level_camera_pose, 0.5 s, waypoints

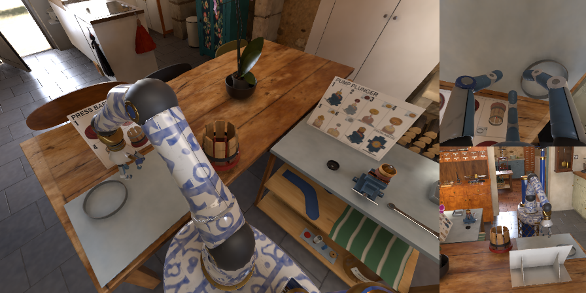R -366 653 435, -2 100 -1, -86 -2 -51, 41, tips 0 -29 146, 25 14 147, -25 15 146. Base. Camera 1586, 0 76 65, 100 0 0
R409663359498600499414498449041t500500500i500500500m500500500 B500500500

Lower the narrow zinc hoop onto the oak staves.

R370682341494600498408494461041
